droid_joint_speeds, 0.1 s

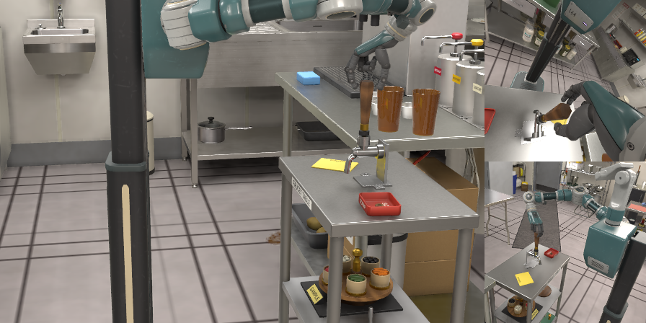R joints 104 19 -110 70 -38 95 67, 509 -15 261, 0 0 -100, -93 36 0, 47, tips 15 16 124, 24 77 125, 6 78 125, -10 40 65, -21 39 59. Torso joints 781. Base. Camera 115 -1923 652, 4 95 -30, 100 -4 1

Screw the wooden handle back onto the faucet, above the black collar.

[0.01, -0.44, 0.01, -0.12, -0.69, 0.74, -1.68, 0.51, 0.000, 0.000, 0.000, 0.000, 0.000, 0.000, 0.000, 0.000, 0.000, 0.001, -0.003, 0.012, 0.000, 0.000, 0.000, -0.002, 0.000, 0.000, 0.00]
